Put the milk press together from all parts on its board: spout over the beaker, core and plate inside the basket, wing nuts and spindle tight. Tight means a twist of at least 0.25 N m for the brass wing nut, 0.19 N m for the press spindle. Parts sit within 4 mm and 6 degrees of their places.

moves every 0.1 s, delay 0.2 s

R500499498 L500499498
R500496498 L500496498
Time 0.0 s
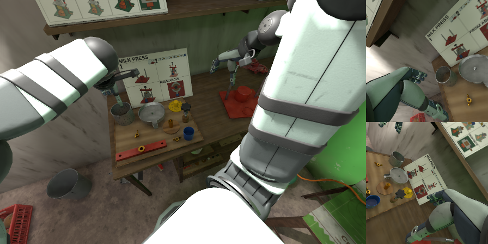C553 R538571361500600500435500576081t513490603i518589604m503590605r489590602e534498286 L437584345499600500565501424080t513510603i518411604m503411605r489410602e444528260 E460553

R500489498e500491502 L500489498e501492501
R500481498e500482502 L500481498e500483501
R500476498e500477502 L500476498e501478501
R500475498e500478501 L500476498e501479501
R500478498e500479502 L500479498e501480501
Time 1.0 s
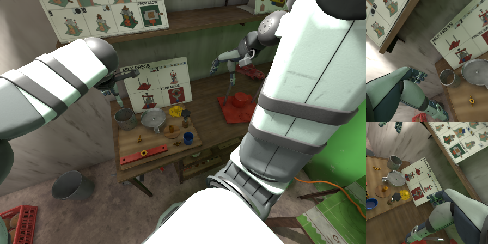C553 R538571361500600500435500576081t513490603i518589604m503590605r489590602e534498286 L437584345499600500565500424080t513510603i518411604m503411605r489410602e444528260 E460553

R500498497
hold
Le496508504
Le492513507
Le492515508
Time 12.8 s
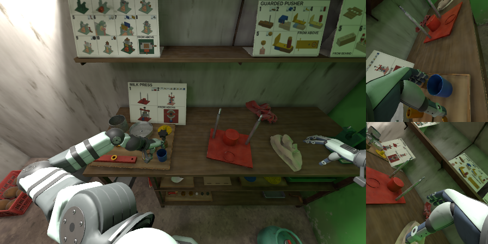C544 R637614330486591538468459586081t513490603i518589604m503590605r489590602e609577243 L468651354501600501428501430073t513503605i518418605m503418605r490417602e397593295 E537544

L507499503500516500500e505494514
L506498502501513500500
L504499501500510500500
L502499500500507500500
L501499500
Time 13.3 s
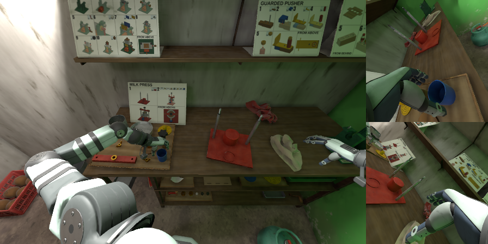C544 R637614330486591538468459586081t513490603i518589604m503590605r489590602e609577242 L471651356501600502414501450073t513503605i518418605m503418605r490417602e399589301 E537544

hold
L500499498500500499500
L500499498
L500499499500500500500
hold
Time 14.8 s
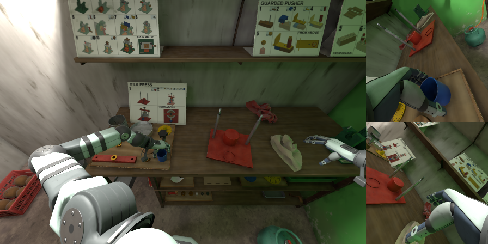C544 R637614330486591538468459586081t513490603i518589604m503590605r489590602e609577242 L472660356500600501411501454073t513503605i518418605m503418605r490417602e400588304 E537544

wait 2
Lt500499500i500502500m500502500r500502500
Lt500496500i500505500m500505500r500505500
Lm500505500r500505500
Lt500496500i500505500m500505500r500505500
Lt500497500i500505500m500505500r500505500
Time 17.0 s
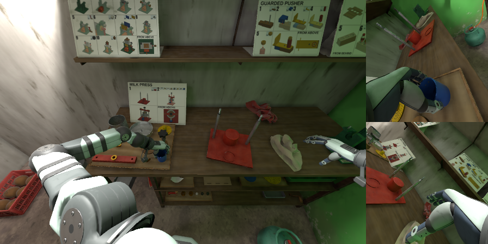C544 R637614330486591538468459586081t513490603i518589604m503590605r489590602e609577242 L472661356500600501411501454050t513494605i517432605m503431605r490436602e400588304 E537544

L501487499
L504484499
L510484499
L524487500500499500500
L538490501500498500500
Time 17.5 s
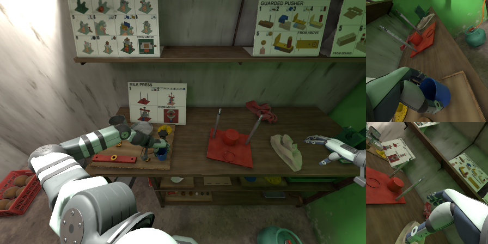C544 R637614330486591538468459586081t513490603i518589604m503590605r489590602e609577243 L473655356500600501411501454050t513494605i517432605m503431605r490436602e400587304 E537544

L548493502501498500500
L554493502501498500500
L558494500500497500500
L559495499
L559496499500498499500
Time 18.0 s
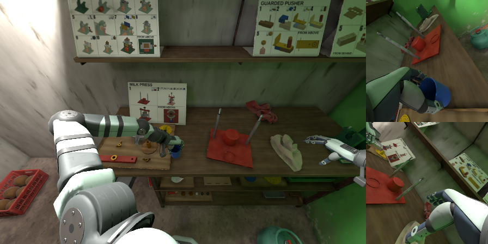C544 R637614330486591538468459586081t513490603i518589604m503590605r489590602e609577242 L498652358499600501413500450050t513494605i517432605m503431605r490436602e421564326 E537544

L559496500501498499500
L559496500500497499500t500481499i500510499r500502500
L558495500
L558495500500498500500e559500506
L557495500501497500500e557504502
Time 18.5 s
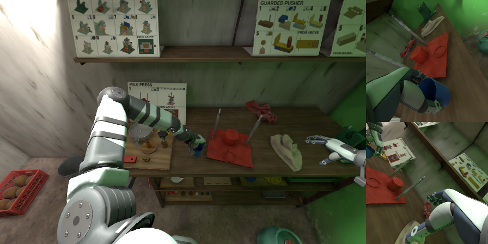C544 R637614330486591538468459586081t513490603i518589604m503590605r489590602e609577242 L528650359500600500416500446050t513494605i518432605m503431605r489437602e453556337 E537544

L558496499
L557496499500498499500
L555497499500498499500
L549499499501497500500
L537503498
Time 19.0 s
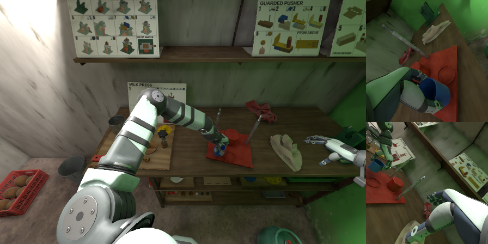C544 R637614330486591538468459586081t513490603i518589604m503590605r489590602e608577242 L558649359500600501418500443050t513494605i518432605m503431605r489437602e481559336 E537544

L522508498
L509511500
L501511500
L498509500
L497507500
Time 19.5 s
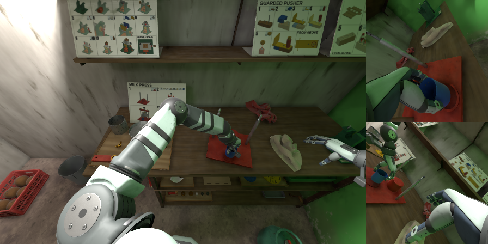C544 R637614330486591538468459585081t513490603i518589604m503590605r489590602e608577242 L569654359500600501419500442050t513494605i518432605m503431605r489437602e493564332 E537544

L498503500
L499501500
hold
hold
hold
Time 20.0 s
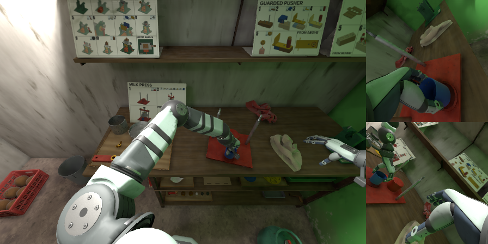C544 R637614330486591538468459585081t513490603i518589604m503590605r489590602e608577242 L569655359500600502419501442050t513494605i518432605m503431605r489437602e493566332 E537544

hold
hold
L497499499
Lt499481498r500502499
L498499500
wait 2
L500503499
L502506499
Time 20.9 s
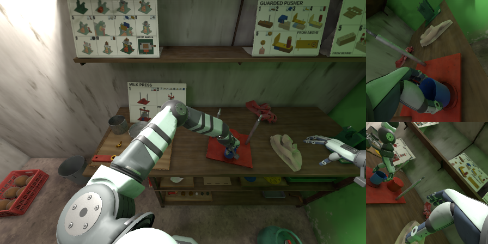C544 R637614330486591538468459585081t513490603i518589604m503590605r489590602e608577242 L569655360500600502419501442050t512494605i518432605m503431605r489437602e493566332 E537544

L501507499
L500506500
L499504500
L499502499
L498501499
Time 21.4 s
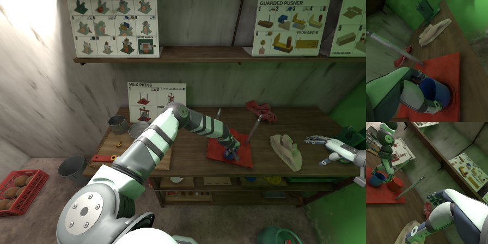C544 R637614330486591538468459585081t513490603i518589604m503590605r489590602e608577242 L570659360500600501419500442050t512494605i518432605m503431605r489437602e494568332 E537544

hold
Lt502481498
L499500499
hold
hold
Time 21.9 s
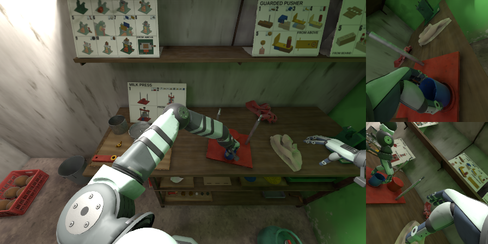C544 R637614330486591538468459585081t513490603i518589604m503590605r489590602e608577242 L570659360500600502419501442050t512494605i518432605m503431605r489437602e494569332 E537544

Lt500491500i500505500m500503500r500501500
Lt499500500i500501500m500501500r500499500
Lt500501500i500499500m500499500
Lr500499500
Lt501500500i500499500m500499500r500499500
Lt500501500i500499500m500499500r500498500
Lt500505500i500494500m500495500r500495500
Lt500508500i500490500m500490500r500488500
Lt500509500i500488500m500488500r500483500
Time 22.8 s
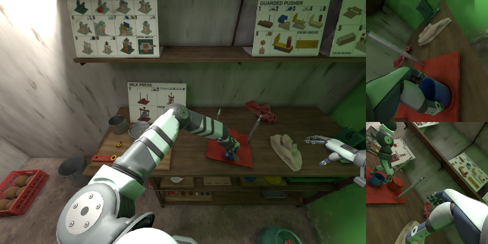C544 R637614330486591538468459585081t513490603i518589604m503590605r489590602e608577242 L570659360500600501419501442057t513498605i518429606m503428605r489434602e494569332 E537544

Lt500505500m500492500
Lt500501500
Lt500498500
hold
hold
hold
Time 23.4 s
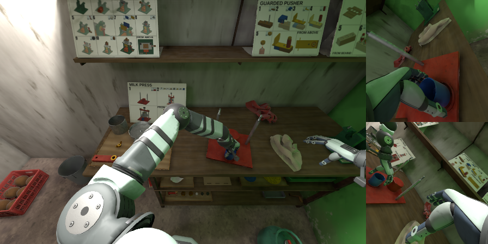C544 R637614330486591538468459585081t513490603i518589604m503590605r489590602e608577242 L570659360500600502419501442075t513504605i518417605m503417606r489417602e494569332 E537544

L499493500t500499500i500501500m500501500r500503500
L499484500t500495500i500505500m500505500r500506500
L498470499500499500500t500492500i500508500m500508500r500509500
L497460499500498499500t500490500i500510500m500510500r500510500e491478501
L492457501501497499500t500489500i500510500m500511500r500511500e485476502
L482461504501497499500t500489500i500511500m500511500r500511500
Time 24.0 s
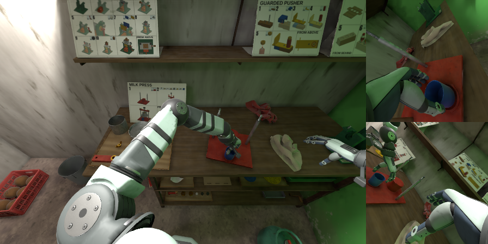C544 R637614330486591538468459585081t513490603i518589604m503590605r489590602e608577242 L569646360500600502420501440056t513495605i518426606m503426606r489428602e492561332 E537544

L467469508501496498500t500489500i500511500m500511500r500511500
L453478512502495497500t500490500i500511500m500511500r500505500
L446485515502495497500t500492500i500505500m500506500r500505500
L444489515502495498500t500497500i500504500m500504500r500504500
L444493514502495498500t500498499i500503499m500502499e448499503
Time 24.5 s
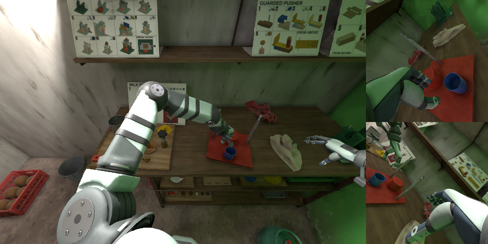C544 R637614330486591538468459585081t513490603i518589604m503590605r489590602e608577242 L549634365504600505425507434027t513481605i518440606m503441606r489440602e472550335 E537544

L444494514502495498500t500490497i500508498m500504498e445503500
L444496514502495498500t500499500i500501500m500501500e446507497
L443496514502495498500m500499501
L443496514502495498500
L443496513502495498500
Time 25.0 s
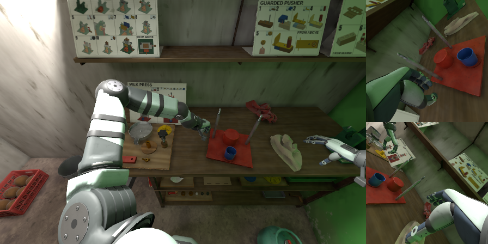C544 R637614330486591538468459585081t513490603i518589604m503590605r489590602e609577242 L523631372508599509431512429021t513477604i518444605m503443605r489442602e443552334 E537544

L444496512502495499500i500499500
L444496512502495499500
L444495511502495498500
L443496510502495498500
L442496509502495498500
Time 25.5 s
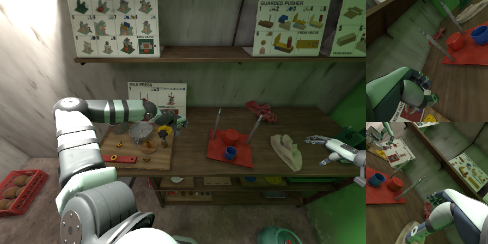C544 R637614330486591538468459586081t513490603i518589604m503590605r489590602e609577242 L492629379511598514439518423024t513479605i518442605m503442606r489442602e415564322 E537544

L443497508502495498500e473557466
L444497507502495499500
L443497507502495499500
L443495507503495499500
L444496506503495499500
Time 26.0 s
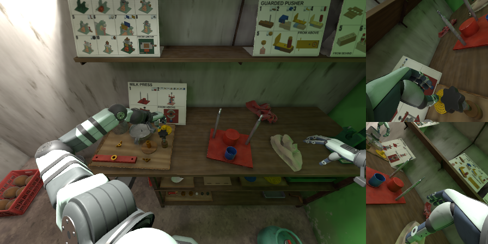C544 R637614330486591538468459586081t513490603i518589604m503590605r489590602e609577242 L465628384513597519446523419024t513479605i518442605m503442606r489442602e401591304 E537544

L443499506503495499500
L444503506503494498500
L446510506503494498500
L448518506503494499500e499511487
L457530504503495499500e502514490
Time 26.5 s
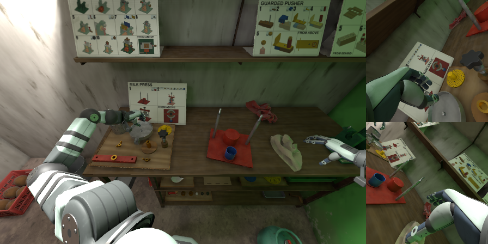C544 R637614330486591538468459586081t513490603i518589604m503590605r489590602e609577243 L433630389514596526455529416024t513479605i518442605m503442606r489442602e398599293 E537544

L466539503503495499500
L479545501503495499500
L490543499
L497532498501498500500
L500518498e505510499
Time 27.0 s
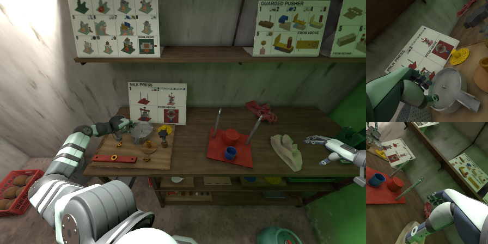C544 R637614330486591538468459586081t513490603i518589604m503590605r489590602e609577242 L421650390514594530462533414024t513479605i518442605m503442606r489442602e400607287 E537544

L501508498501499500500
L500503499
L500500499
hold
hold
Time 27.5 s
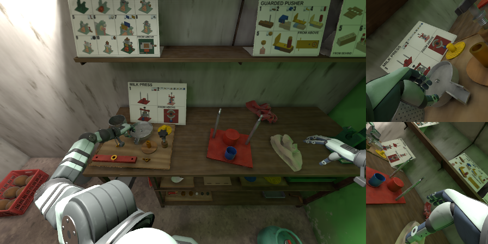C544 R637614330486591538468459586081t513490603i518589604m503590605r489590602e609577242 L421655391514594531463534414024t513479605i518442605m503442606r489442602e401610287 E537544

hold
hold
L501499497
hold
L501499498
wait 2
L501503500
L501509500
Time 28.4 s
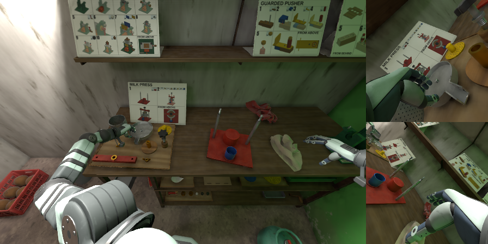C544 R637614330486591538468459586081t513490603i518589604m503590605r489590602e609577242 L421655390514594531463534414024t513479605i518442605m503442606r489442602e401610286 E537544

L501517500
L501521500500501500500
L501518500
L500511499500500500500
L500505499
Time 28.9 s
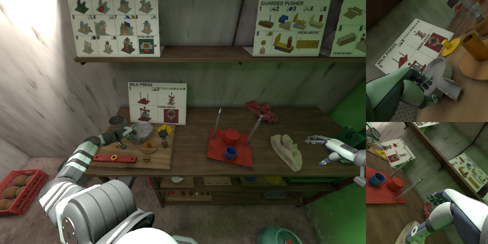C544 R637614330486591538468459586081t513490603i518589604m503590605r489590602e609577242 L422664391514594531462534414024t513479605i518442605m503442606r489442602e403611288 E537544

L500503498
hold
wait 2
Lt500496500i500504500m500504500r500503500
Lt500495500i500505500m500506500r500505500
Lt500495500i500505500m500506500
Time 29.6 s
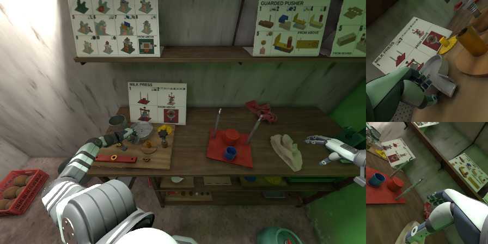C544 R637614330486591538468459586081t513490603i518589604m503590605r489590602e609577242 L422665391514594531463534414023t513478605i518443605m503443606r489443602e403612288 E537544

Lt500495500i500506500m500506500r500505500
Lt500495500i500505500m500506500r500505500
Lt500495500i500506500m500506500r500505500
Lt500495500i500506500m500506500r500505500
Lt499500500i500506500m500506500r500505500
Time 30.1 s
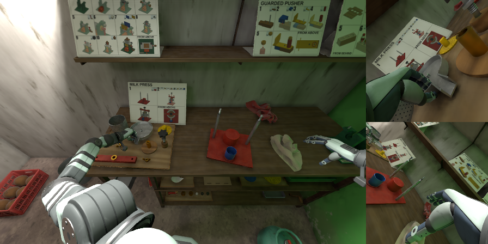C544 R637614330486591538468459586081t513490603i518589604m503590605r489590602e609577242 L422665391514594531463534414005t513471605i518452606m503453606r489451602e403612289 E537544

L500499499t500491497i499505498m500503498r501502499
Lt503474488i499513493m501506495r501505498
Lt506461476i498519488m501510493r501507497
Lt507460472i498521486m501512493
Lt506461473i497522486r501508497
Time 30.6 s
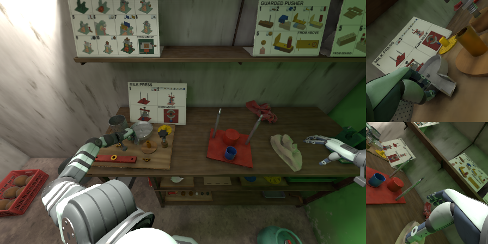C544 R637614330486591538468459586081t513490603i518589604m503590605r489590602e609577242 L422666391514594530462534414000t513467604i519457605m504457604r489453602e403612288 E537544

Lt505463474i497524485m500513492
hold
Li498525484m500512493
hold
L500496498
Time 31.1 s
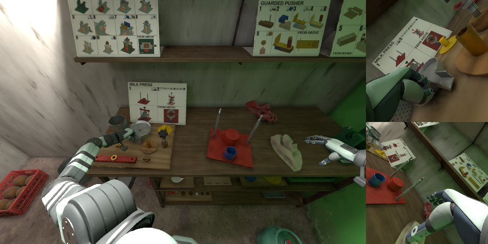C544 R637614330486591538468459586081t513490603i518589604m503590605r489590602e609577242 L422666391514594531462534414000t514466603i518456605m504458604r490455602e403612288 E537544

L500491498
L500486499e500499500
L500482499
L501481499
L501484499
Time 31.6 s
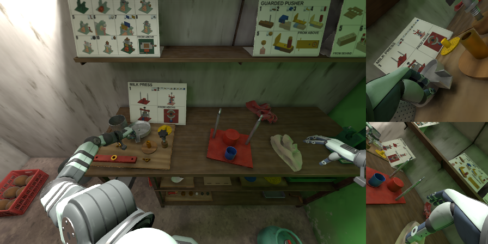C544 R637614330486591538468459586081t513490603i518589604m503590605r489590602e609577242 L422662391514594530463533413000t515465603i518455605m503458604r490456601e403611288 E537544

L501488499t503464475i498527483
L500493498
L500496498
L500497498
hold
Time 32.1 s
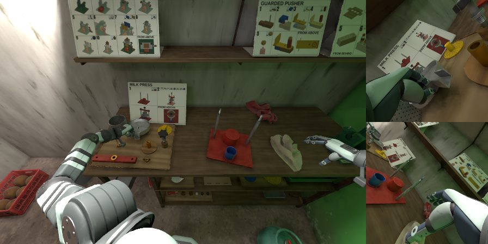C544 R637614330486591538468459586081t513490603i518589604m503590605r489590602e609577242 L422657391514594530463533413000t515465603i517455605m503458604r490456601e401610288 E537544

hold
Lt502464476
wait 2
L502492498
L505484497
L514475496502501499500
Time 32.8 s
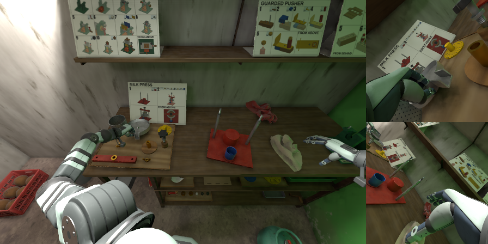C544 R637614330486591538468459586081t513490603i518589604m503590605r489590602e609577242 L422657391514594530463533413000t515465603i517455605m503458604r490456601e401609287 E537544

L522469496e499498500
L530467497501502500500e501499504
L535469497501502500500
L538472497501503500500
L540474497502503500500
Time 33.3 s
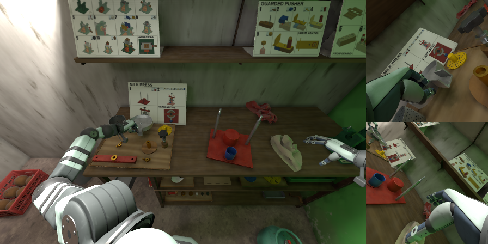C544 R637614330486591538468459586081t513490603i518589604m503590605r489590602e609577242 L432644390515594531461534415000t515465603i517455605m503458604r490456601e401608288 E537544

L540475498502503500500
L540475498501503499500t501465477m501511494e504492518
L541476497501503499500e505490521
L541477497502503500500e502482521
L541477497502503500500e501474523
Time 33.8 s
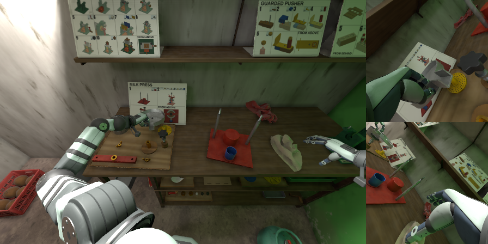C544 R637614330486591538468459586081t513490603i518589604m503590605r489590602e609577242 L455630389517594531456535417000t514465603i517455605m504458605r490456601e402604295 E537544

L541477497502503500500e502470524
L541477496502503499500e505463526
L541477495502503499500
L541477494501504500500
L541476494502504500500
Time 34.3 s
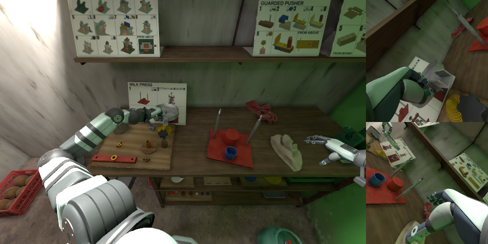C544 R637614330486591538468459586081t513490603i518589604m503590605r489590602e609577242 L476620388518593532452536420000t514465603i517455605m504458605r490456601e403587308 E537544

L541476494502503499500
L541477493502503499500
L541477492501503500500
L541476492501503500500
L541476491502503499500
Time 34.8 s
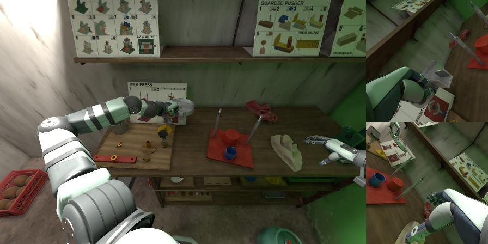C544 R637614330486591538468459586081t513490603i518589604m503590605r489590602e609577242 L495610386520593532448537423000t514465603i517455605m504458605r490456601e413563320 E537544

L541477491502503499500
L540477490502503499500
L540477490501503499500t500465477i498528482
L539477490501503500500
R498499497 L540477490502503500500
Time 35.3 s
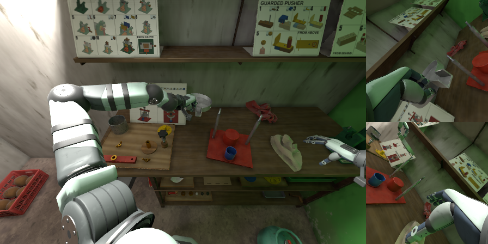C544 R637614330486591538468459586081t513490603i518589604m503590605r489590602e609577242 L519597382522592532444538427000t514465603i517455605m504458605r490456601e430544326 E537544

L540477489502503499500
L540478490502503499500
L540480490501503499500
L541483489501504499500
L542488489502504499500
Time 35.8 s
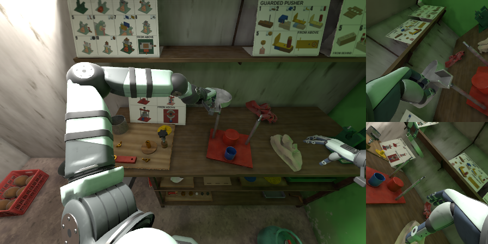C544 R637614330486591538468459586081t513490603i518589604m503590605r489590602e609577242 L540587378523592532440539430000t514466603i517455605m504458605r490456601e449533326 E537544

L542496489502504499500
L539509490502504499500
L533522492502505499500
L523533494502505499500e525520510
L513540496502504499500e518524512
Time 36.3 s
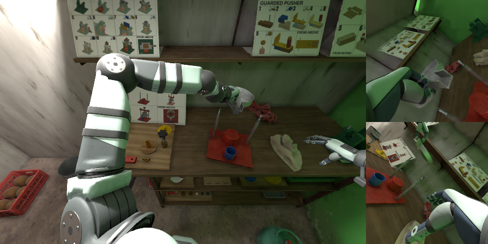C544 R637614330486591538468459586081t513490603i518589604m503590605r489590602e608577242 L561589374526591531435541436000t514466603i517455605m504458605r490456601e467532327 E537544

L505543497502503499500t500465478r501505498e513525512
L501544498501502499500e510525512
L498544498501502499500e509526511
L498544499501502499500e508527510
L498545499501503499500e509529509
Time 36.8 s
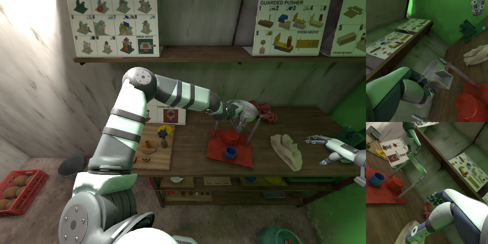C544 R637614330486591538468459585081t513490603i518589604m503590605r489590602e608577242 L566610373528591531432542440000t514466603i517455605m504458605r490456602e473544333 E537544

L498544499501503499500e510529508
L498541499e511528506
L498536498501502499500e510525504
L498525498e508521503
L499515498
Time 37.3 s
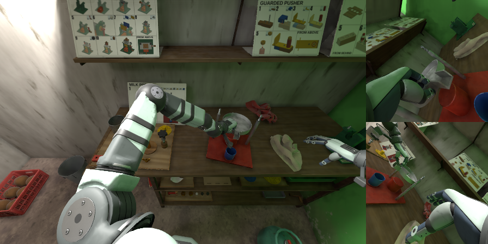C544 R637614330486591538468459586081t513490603i518589604m503590605r489590602e608577242 L565635373530590531430543443000t514466603i517455605m504458605r490456602e477558336 E537544

L499507499
L499505498
L499502499
L499500499501500500500
hold
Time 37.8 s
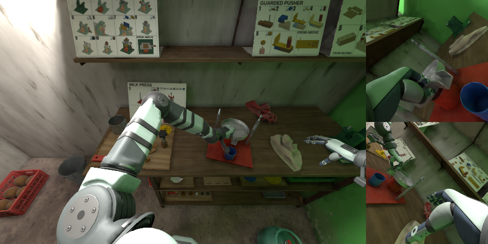C544 R637614330486591538468459585081t513490603i518589604m503590605r489590602e608577242 L565640373530590530429543444000t514466603i517455605m504458605r490456602e479562337 E537544

hold
hold
L498498499
L497498500
hold
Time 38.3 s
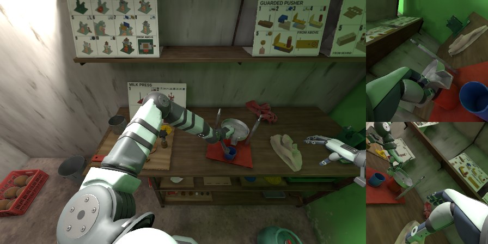C544 R637614330486591538468459585081t513490603i518589604m503590605r489590602e608577242 L565640373530590531429543444000t514466603i517455605m504458605r490456602e479561337 E537544

Lt499465478i497528482r500506497
hold
hold
L499502498501498498500
L500506497501496497500i497526483
